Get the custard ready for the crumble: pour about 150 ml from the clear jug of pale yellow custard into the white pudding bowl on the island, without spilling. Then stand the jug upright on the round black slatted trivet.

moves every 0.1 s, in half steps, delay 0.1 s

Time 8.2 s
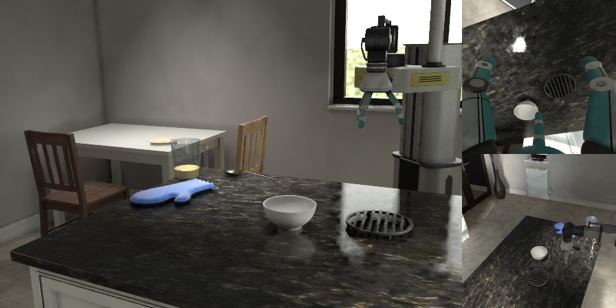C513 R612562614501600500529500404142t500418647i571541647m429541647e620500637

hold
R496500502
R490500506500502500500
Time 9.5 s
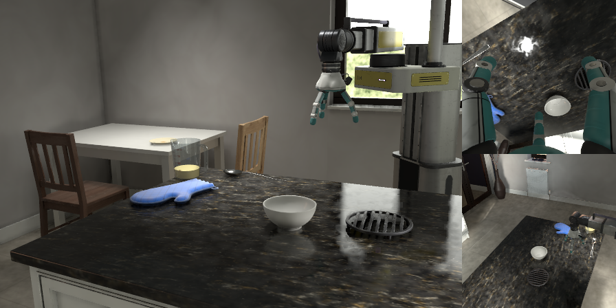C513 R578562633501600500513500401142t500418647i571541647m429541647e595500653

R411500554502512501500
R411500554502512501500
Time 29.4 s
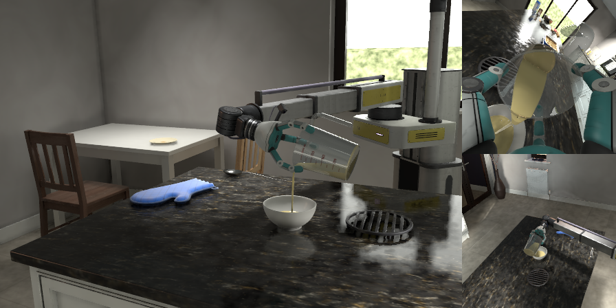C513 R550570558585525454455490411109t500438646i555535647m449529647e515555605

hold
hold
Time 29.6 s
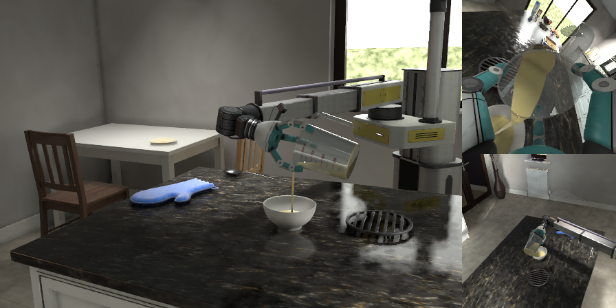C513 R550570559585525454455490411109t500438646i555535647m449529647e515555605

hold
hold
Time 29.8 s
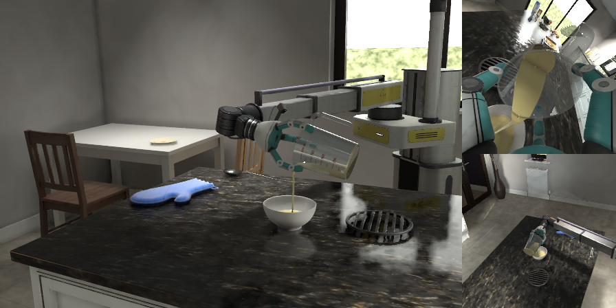C513 R550570559585525454455490411109t500438646i555535647m449529647e515555605

hold
hold
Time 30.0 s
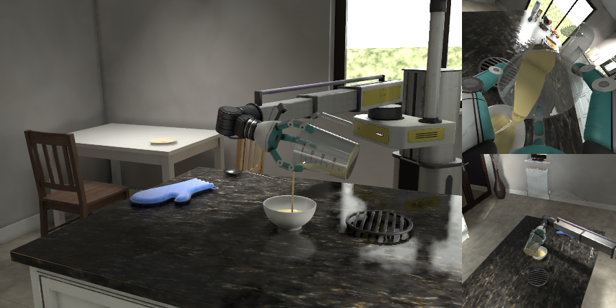C513 R550570559585525454455490411109t500438646i555535647m449529647e515555605

hold
hold
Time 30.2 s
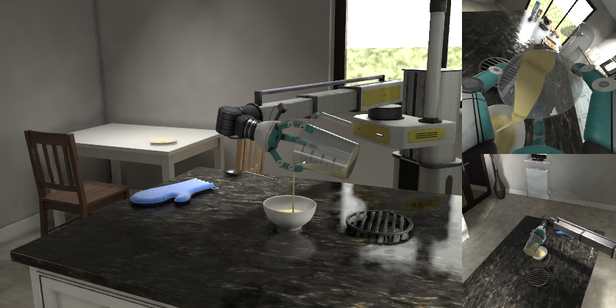C513 R550570559585525454455490411109t500438646i555535647m449529647e515555605

hold
hold
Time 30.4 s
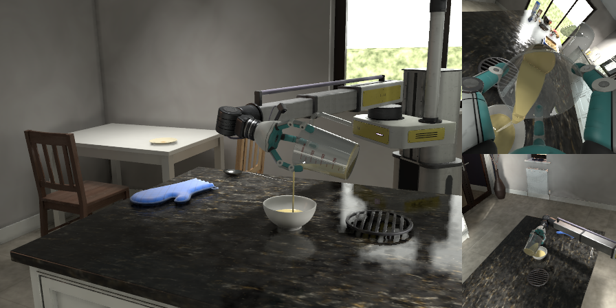C513 R550570559585525454455490411109t500438646i555535647m449530647e515555605

hold
hold
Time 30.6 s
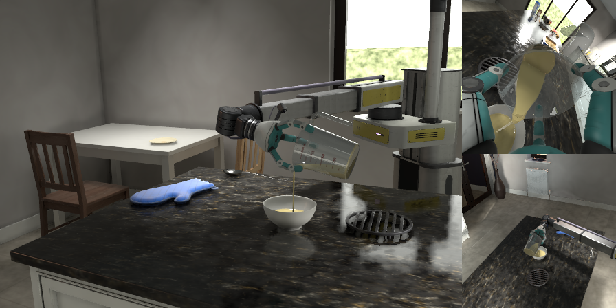C513 R550570559585525454455490411109t500438646i556535647m449530647e515555605

hold
R499496502498500499500
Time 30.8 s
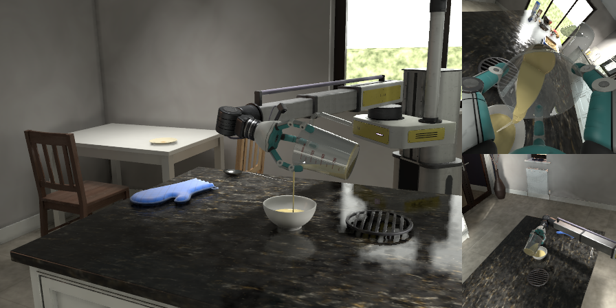C513 R550570559585525454455490411109t500438646i556535647m449530647e515555605

hold
R499492502499500497500
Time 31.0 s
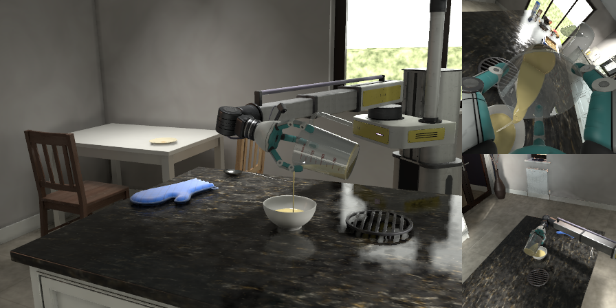C513 R550570559585524454455490411109t500438646i556535647m449530647e515555605

hold
R503498499500500500500
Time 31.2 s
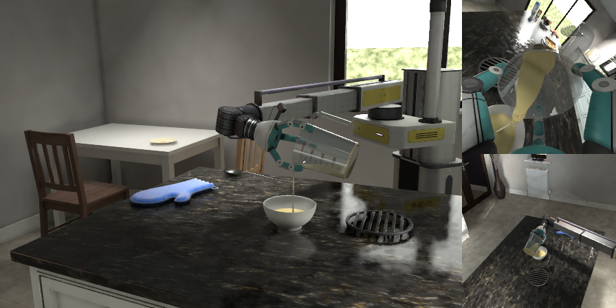C513 R550569559586524454455490411109t500438646i556535647m449530647e515555605

R504510498501500505500
R506524497505500512500
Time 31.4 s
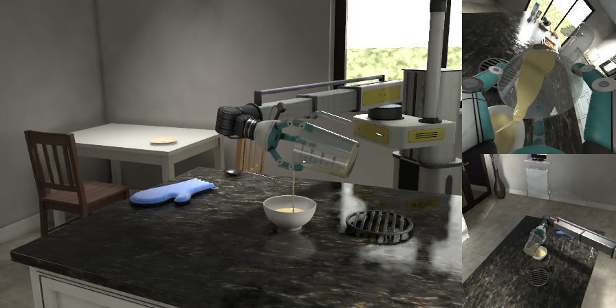C513 R550570559585524454455490411109t500438646i556535647m449530647e516555605

R508536498509500517500
R511538497511500518500
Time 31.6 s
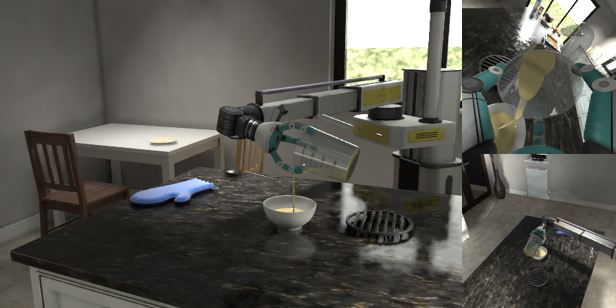C513 R551573558584530455456489411109t500438646i556535647m449530647e517555604

R510536494511500518500
R508538493510500519500
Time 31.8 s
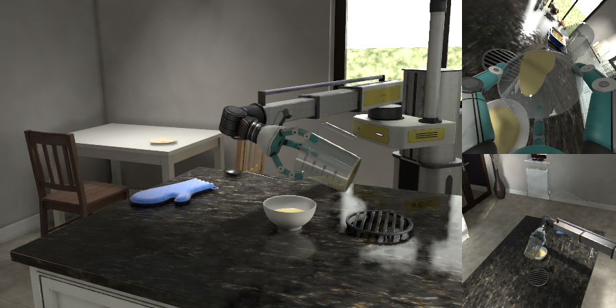C513 R552578558582538456457490410109t500438646i556535647m449530647e520555603

R507538495510500519500
R507526500508500514500
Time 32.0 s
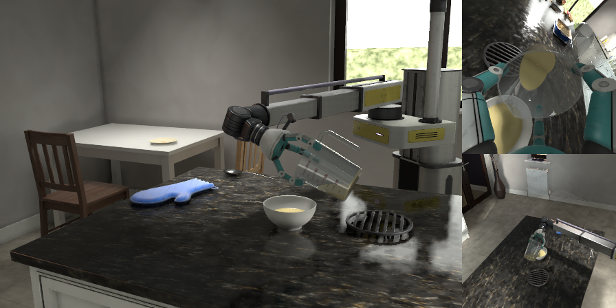C513 R553583557579545458457490410109t500438646i556535647m449530647e522555602

R504514500505500507500
R502506501502500504500
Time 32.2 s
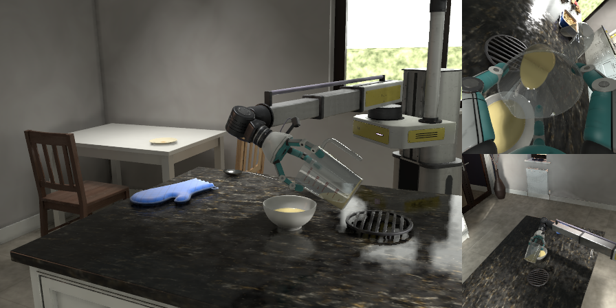C513 R553585557576550459458491410109t500438646i556535647m449530647e524555601

hold
hold
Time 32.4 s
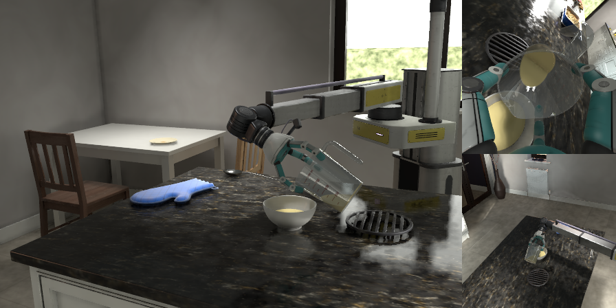C513 R553586557576551459458491410109t500438646i556535647m449530647e524555601

hold
R500494500
